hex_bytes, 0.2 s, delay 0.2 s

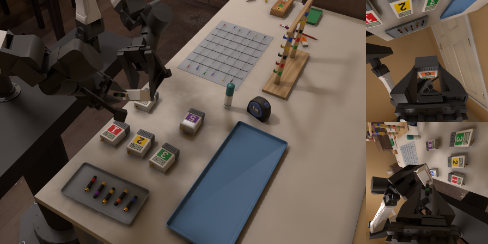R -126 572 615, 38 63 67, -49 76 -43, 26. L -78 630 686, -16 29 -94, 93 -29 -25, 49. Camera 811, 3 73 68, 100 -4 0

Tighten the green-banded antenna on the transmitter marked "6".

80180E7FE7F77FF802EBD7FD8067FF8017F8806679
